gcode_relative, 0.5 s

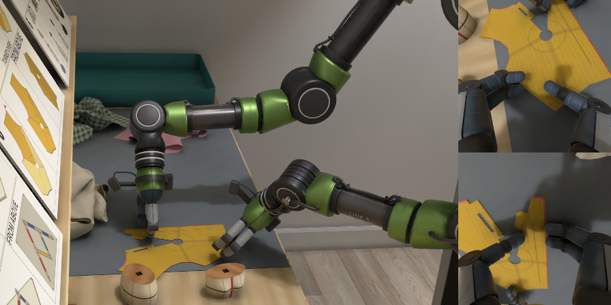R 591 -58 0, 0 4 -100, 18 -98 -4, 28, tips 0 -23 129, 12 22 131, -12 23 130. L 445 6 10, 67 3 -74, -20 -96 -22, 27, tips 0 22 129, 12 -22 131, -12 -22 131. Base. Camera 507 1333 828, -5 -91 -41, -100 2 6

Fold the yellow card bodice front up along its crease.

T1 G91 G1 X-0.4 Y0.2 Z10.3 A0.0 B-8.0 C-0.1 S13.1
T2 G91 G1 X0.0 Y0.0 Z0.0 A0.0 B0.0 C0.0 S31.4
T2 M100 (thumb) 0.0 1.0 -0.5
